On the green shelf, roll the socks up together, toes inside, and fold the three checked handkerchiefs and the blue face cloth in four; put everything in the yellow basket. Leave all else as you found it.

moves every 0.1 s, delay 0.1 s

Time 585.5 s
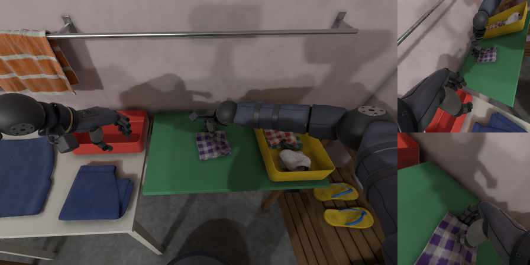C550 R512643371493599493483505598036t515521624i521572625m504572625r488573622l473575609e588568312 L445599327505600507441508420043t515482624i521424625m504424625r487424622l472421609e367544254 E500550

R500503499502501499500
R500501500
hold
R500502499
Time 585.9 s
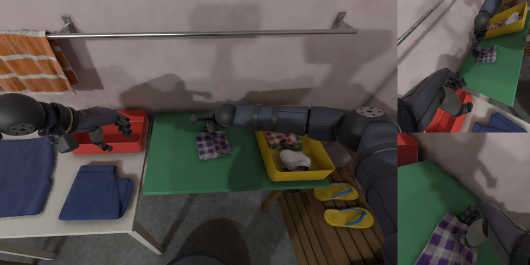C550 R513644371494600496484503599036t515521624i521572625m504572625r488573622l473575609e587569312 L445599327505600507441508420043t515482624i521424625m504424625r487424622l472421609e367544254 E500550

R500503499
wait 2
Rt500502500i500499500r500494500l499494500
R500503498498499500500t501508499i500496499m500499500
R500503497497499500500t501513498i500493499m500497500l500495500
R500503497t501516496i500491498m500495499r500498500l500497500
